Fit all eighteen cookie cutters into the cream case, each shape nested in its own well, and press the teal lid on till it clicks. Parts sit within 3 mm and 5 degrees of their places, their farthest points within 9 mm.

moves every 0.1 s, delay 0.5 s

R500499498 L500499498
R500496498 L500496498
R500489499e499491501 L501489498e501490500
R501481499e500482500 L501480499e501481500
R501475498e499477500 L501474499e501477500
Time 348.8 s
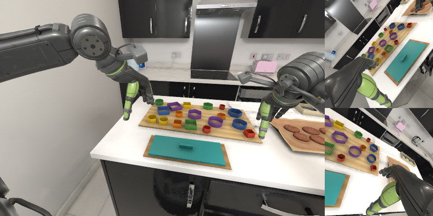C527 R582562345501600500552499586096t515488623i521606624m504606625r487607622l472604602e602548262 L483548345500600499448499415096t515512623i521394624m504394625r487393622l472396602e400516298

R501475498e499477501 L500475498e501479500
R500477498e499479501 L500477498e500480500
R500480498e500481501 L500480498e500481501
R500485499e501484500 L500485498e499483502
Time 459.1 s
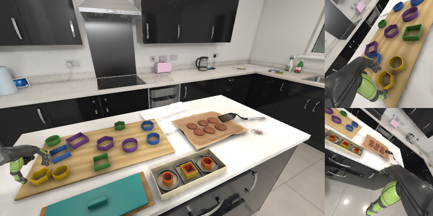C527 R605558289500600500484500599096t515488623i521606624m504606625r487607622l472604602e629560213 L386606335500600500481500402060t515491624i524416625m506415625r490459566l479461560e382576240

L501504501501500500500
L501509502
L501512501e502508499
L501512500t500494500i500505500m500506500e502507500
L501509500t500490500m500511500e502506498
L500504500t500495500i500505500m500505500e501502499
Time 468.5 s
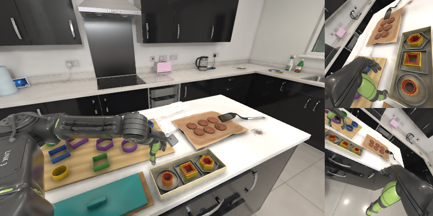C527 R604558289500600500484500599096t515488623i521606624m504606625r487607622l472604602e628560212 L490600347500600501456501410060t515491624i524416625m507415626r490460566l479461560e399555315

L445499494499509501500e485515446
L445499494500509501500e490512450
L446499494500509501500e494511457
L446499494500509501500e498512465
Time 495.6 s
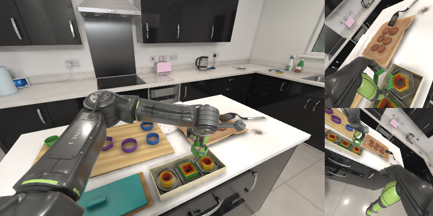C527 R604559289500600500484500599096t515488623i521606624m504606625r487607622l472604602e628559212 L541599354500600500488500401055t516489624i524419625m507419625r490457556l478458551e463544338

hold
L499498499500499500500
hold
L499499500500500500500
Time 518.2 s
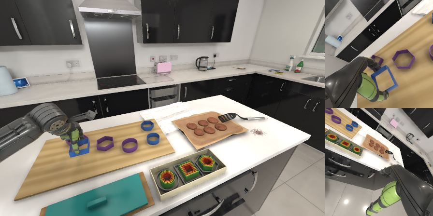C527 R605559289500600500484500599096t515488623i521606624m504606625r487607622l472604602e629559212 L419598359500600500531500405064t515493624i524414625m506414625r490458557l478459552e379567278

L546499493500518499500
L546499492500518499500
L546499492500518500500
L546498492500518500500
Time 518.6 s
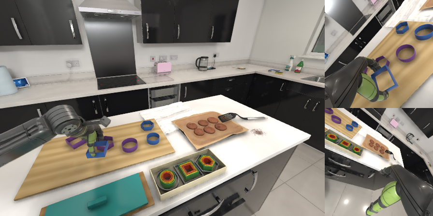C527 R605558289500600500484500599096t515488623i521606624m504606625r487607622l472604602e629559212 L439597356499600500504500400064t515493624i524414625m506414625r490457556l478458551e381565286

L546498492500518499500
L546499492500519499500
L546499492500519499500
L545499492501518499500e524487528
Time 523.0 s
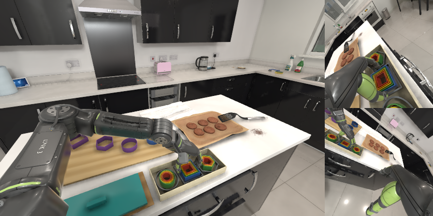C527 R604558289500600500484500599096t515488623i521606624m504606625r487607622l472604602e628559212 L525612343500600499408499462065t514493624i524414625m506413625r490457556l478458551e427552334

L500498499t501503500i500498500m500498500r500502507l501502506
L500493499
L498486500r500500504l500500503
L491477502500499500500r500500502l500500502
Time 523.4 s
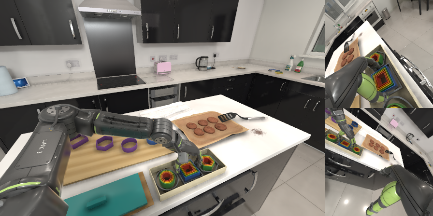C527 R604558289500600500484500599096t515488623i521606624m504606625r487607622l472604602e628559212 L525612343500600499408499462073t514497624i524409625m507409625r490457556l478459551e427552334

L481471504500498500500t500504500i499496500m500496500r500500502l500500502
L466477509500496500500
L454488513500495500500r500500502
L449495516500494500500i500499500
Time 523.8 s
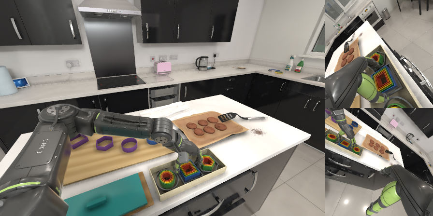C527 R604558289500600500484500599096t515488623i521606624m504606625r487607622l472604602e628559212 L526610343500600499408499462077t515499624i524407625m507407625r490459563l479461557e427551333

L448499516500494500500
L448500516500494500500
L449499515500494501500
L450499515500494501500
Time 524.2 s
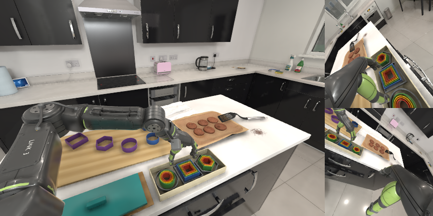C527 R604558289500600500484500599096t515488623i521606624m504606625r487607622l472604602e628559212 L515601346500600499410499457085t515503624i523404625m507404625r490459565l478461559e414551327

L450499515500494501500
L449499515500494500500
L449499515500494500500
L449499515500493501500
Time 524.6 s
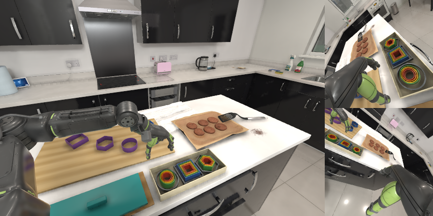C527 R604558289500600500484500599096t515488623i521606624m504606625r487607622l472604602e629559212 L493600353501600499414500449086t515504624i523403625m507403625r490459566l478461559e398555314

L450499515500493501500
L450499515501494500500
L449499514501494500500
L449499514500494500500
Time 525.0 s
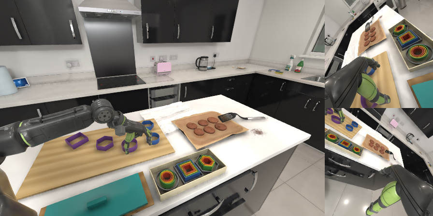C527 R605558289500600500484500599096t515488623i521606624m504606625r487607622l472604602e629559212 L471600361501600499419500441086t515504624i524403625m507403625r490459566l478461559e388558302

L450499515500494501500
L451498515500494501500
L451498514500494500500
L450498514500494500500
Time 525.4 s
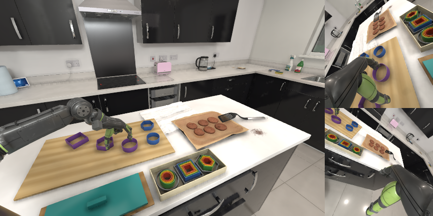C527 R605558289500600500484500599096t515488623i521606624m504606625r487607622l472604602e629559212 L448600368501600500425500434086t515504624i524403625m507403625r490459566l478461559e384560293

L450499514501494500500
L451500514501494501500
L453502514500494501500
L461505512500495500500
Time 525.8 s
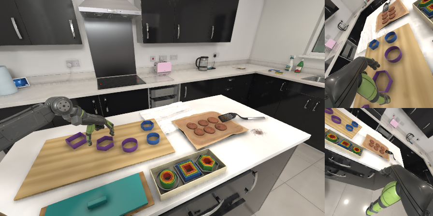C527 R605558289500600500484500599096t515488623i521606624m504606625r487607622l472604602e629559212 L426600375500600499432500427086t515504624i524403625m507403625r490459566l478461559e382560289

L470509508500496500500
L482509505
L492508501501499501500
L498504499
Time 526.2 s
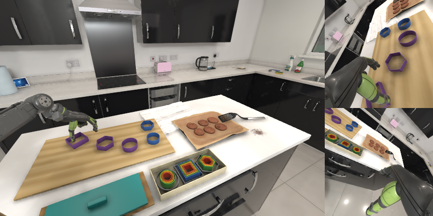C527 R605558289500600500484500599096t515488623i521606624m504606625r487607622l472604602e629559212 L404601383500600500439500421086t515504624i524403625m507403625r490459566l478461559e383559291

hold
hold
hold
hold
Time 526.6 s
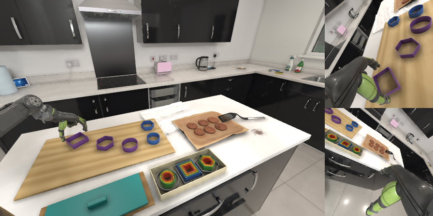C527 R605558289500600500484500599096t515488623i521606624m504606625r487607622l472604602e629559212 L393605386501600500442500418086t515504624i524403625m507403625r490459566l478461559e385559294

hold
L502498498
hold
L501498499
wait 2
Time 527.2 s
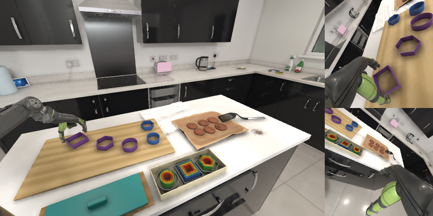C527 R605558289500600500484500599096t515488623i521606624m504606625r487607622l472604602e629559212 L392606386500600500443500418086t515504624i524403625m507403625r490459566l478461559e384559294

L500502499
L499506499500499500500
L499509499
L499510499t500493500i500506500m500506500
L500507499i500510500m500510500
L501503499500500501500t500493500i500505500m500505500
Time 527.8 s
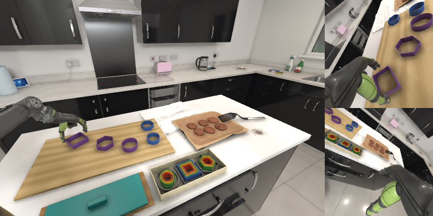C527 R605558289500600500484500599096t515488623i521606624m504606625r487607622l472604602e629559212 L393606386500600500443500418086t515504624i524403625m507403625r490459566l478461559e384559294

Lt500498500i500505500m500505500
Lt500493501i500501500m500501500r500500499
Lt501489501i500503501m500503500r500500497l501500498
Lt501488501
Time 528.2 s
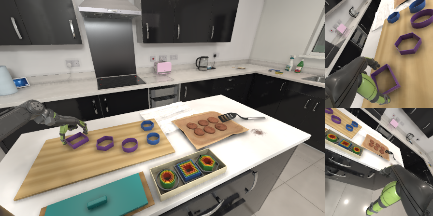C527 R605558289500600500484500599096t515488623i521606624m504606625r487607622l472604602e629559212 L392610387500600500443500418079t515500624i523406625m507406625r490459566l478461559e385559294

L500498499i500505500m500504499r500500497l501500497
L500493499t500490500m500505499r500500497
L501485499l500500498
L506473497r500500497l500500498
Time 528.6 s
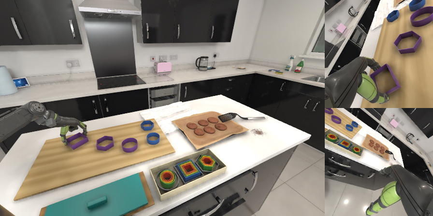C527 R605558289500600500484500599096t515488623i521606624m504606625r487607622l472604602e629559212 L392611387499600500443500418073t515498624i524410625m507410625r490459566l478461559e385559294

L513466494500502500500
L528472489500504500500r499500497l500499498
L542483484500505500500
L549492482500506500500r500499497l500499498
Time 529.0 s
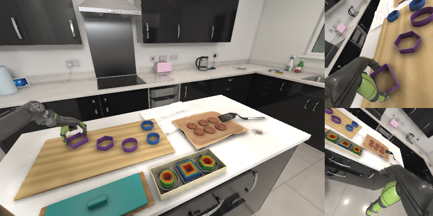C527 R605558289500600500484500599096t515488623i521606624m504606625r487607622l472604602e629559212 L392609387499600500443499418072t515497624i524410625m507410625r491459562l479461556e385559294

L551497483500506499500
L552499483500506499500
L552499482500506500500r499499499l500499499e501502501
L552498482500506500500e503502505
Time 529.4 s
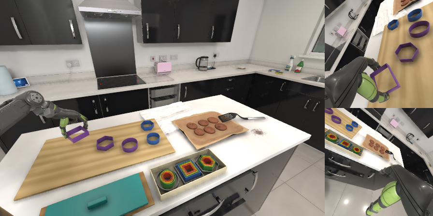C527 R605558289500600500484500599096t515488623i521606624m504606625r487607622l472604602e629559212 L404597383499600500439499421072t515497624i524410625m507410625r490459559l479460553e383559291

L552498483500506499500e503500508
L552498483500507499500e505498511
L551499482500507500500e506498514
L551499482500506500500e507498517
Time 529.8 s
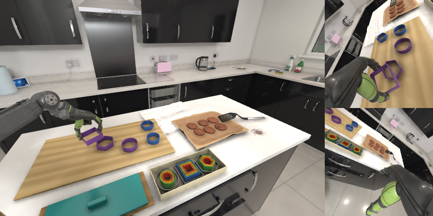C527 R605558289500600500484500599096t515488623i521606624m504606625r487607622l472604602e629559212 L424597376499600500433500426072t515497624i524410625m507410625r490459557l479459552e383559290

L551499482500506499500
L552498482500506499500
L551498483500506500500
L551499482500506500500
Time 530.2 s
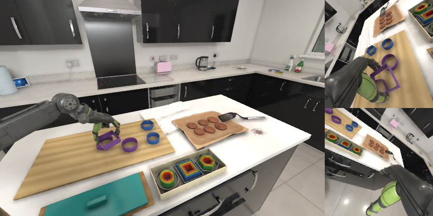C527 R605558289500600500484500599096t515488623i521606624m504606625r487607622l472604602e629559212 L446597369500600500426500433072t515497624i524410625m507410625r490458556l478458551e384558294

L552499482500506499500
L552498482500506499500e526496530
Re501498498 L551499482500507500500e529494531
L551499483501507500500e532495530
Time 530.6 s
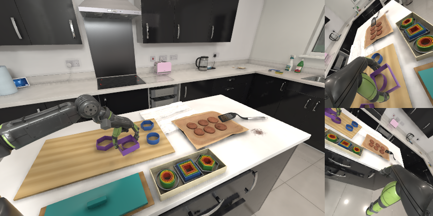C527 R605558289500600500484500599096t515488623i521606624m504606625r487607622l472604602e629559212 L469597361500600500420500440072t515497624i524410625m507410625r490458556l478458551e390557304

L551499482500506499500e536495529
L551499482500506499500e539497528
L549501483500506499500e540497525
L541506485500505499500e537502520
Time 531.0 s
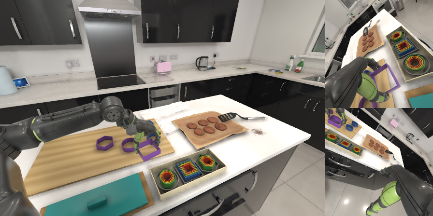C527 R605559289500600500484500599096t515488623i521606624m504606625r487607622l472604602e629559211 L491597354500600500415500448072t515497624i524410625m507410625r490458556l478458551e401557317

L531510489500503500500e528504514
L518511493500502500500e518503508
L507510497
L501504498
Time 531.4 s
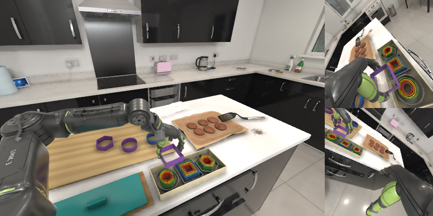C527 R604558289500600500484500599096t515488623i521606624m504606625r487607622l472604602e628559212 L514597346500600500410500457072t515497624i524410625m507410625r490458556l478458551e418554330

hold
hold
hold
hold
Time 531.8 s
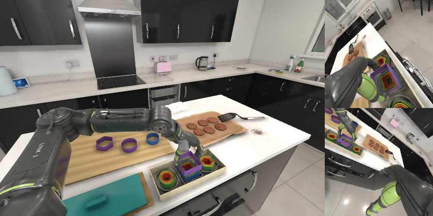C527 R604558289500600500484500599096t515488623i521606624m504606625r487607622l472604602e628559211 L525602342499600500408499461072t515497624i524410625m507410625r490458556l478458551e426556334

hold
L498500500t501490500m499505500r500499499
hold
L498500500
hold
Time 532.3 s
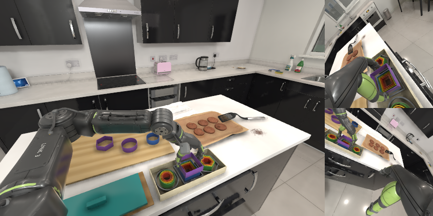C527 R604558289500600500484500599096t515488623i521606624m504606625r487607622l472604602e628559212 L526603342500600500408500461072t515497624i524410625m507410625r490458556l478458551e426556334

L499499499
hold
L500500499501501500500
L500501500501502500500
L500504500
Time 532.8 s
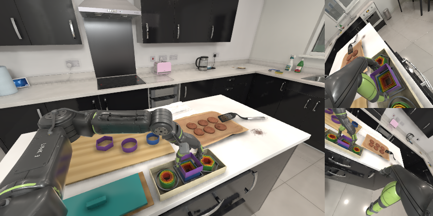C527 R604558289500600500484500599096t515488623i521606624m504606625r487607622l472604602e628559212 L525603342500600500408500461072t515497624i524410625m506410625r490457556l478458551e426556334

L500508500500501500500
L500512499
L500513499
L500513499
L499510499
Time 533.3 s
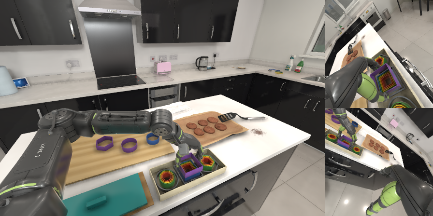C527 R604558289500600500484500599096t515488623i521606624m504606625r487607622l472604602e628559212 L525604343500600500407500462072t515497624i524410625m506410625r490457556l478458551e426557334

L499506499
L499502499
hold
hold
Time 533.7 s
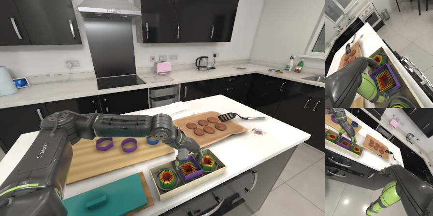C527 R604558289500600500484500599096t515488623i521606624m504606625r487607622l472604602e628559212 L526609343500600500407500463072t515497624i524410625m506410625r490457556l478458551e426559334

Lt500493500i499504500m501503500
Lt500498500i500501500m500501500
L499498500t500501500i500499500m500499500
Lt500503500i500497500m499497500
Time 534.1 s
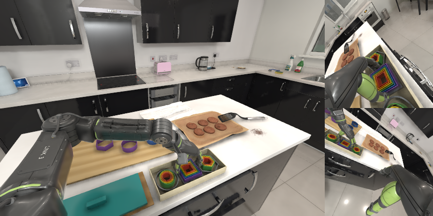C527 R604558289500600500484500599096t515488623i521606624m504606625r487607622l472604602e628559212 L526612343500600500407500463072t515497624i524410625m506410625r490457556l478458551e426560334

Lt500504500i500496500m500496500
L500499499
Lr500501502l500500502
Lr500502506l500501503
L499498499t500501500i500498500m500498500r500501505
L499493499r500501503l501502505
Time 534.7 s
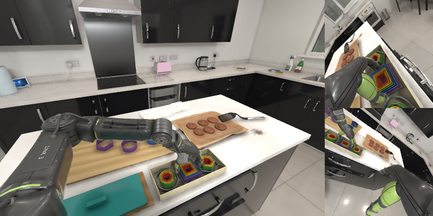C527 R604558289500600500484500599096t515488623i521606624m504606625r487607622l472604602e628559212 L526612343500600500407500463077t515499624i524408625m506408625r490457556l478458551e426560334

L498487500m500499500r500502503l501501503
L496478505r500502503l500500503
L491472512500499500500t500497500i500501500r500500504l501501503
L482477525500497500500t500493501i500504501m500503500r500499502l501501502
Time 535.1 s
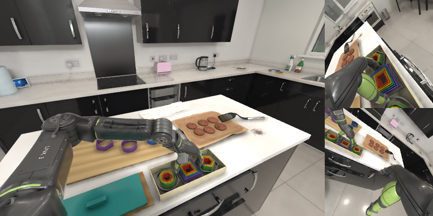C527 R604558289500600500484500599096t515488623i521606624m504606625r487607622l472604602e628559212 L526612343500600500407500463082t515502624i524405625m506405625r490459559l478459553e426560334

L475487536500496500500t500497500i500503500r500499502l501501502e486495493
L472494542500495500500t500495500i500503500m500503500l500499500e486496493
L471498542500495500500t500501500i500501500l500500501
L471499542500495500500
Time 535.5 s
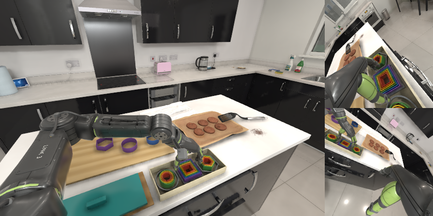C527 R604558289500600500484500599096t515488623i521606624m504606625r487607622l472604602e628559212 L525605345500600501407500463084t515503624i524404625m506404625r490461563l478460557e425557333

L472499542500495500500
L473499541500495500500
L472500541500495500500
L472499542500495500500
